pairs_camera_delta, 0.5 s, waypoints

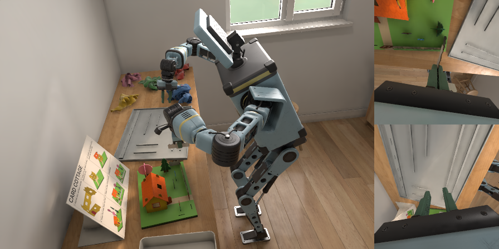R -123 -139 1688, -8 92 38, 95 -5 32, 30. L -34 96 1352, 10 68 72, -7 -72 69, 1. Base. Camera 1036, -10 -82 -57

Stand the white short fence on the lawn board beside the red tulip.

R: position x=+10 y=-26 z=+28 rotation rx=+12.7 ry=+18.0 rz=-1.3 | L: position x=+40 y=+71 z=-109 rotation rx=-6.6 ry=-2.2 rz=-2.5 grip=-1 | base forward=+0 left=+0 turn_left=+0.0
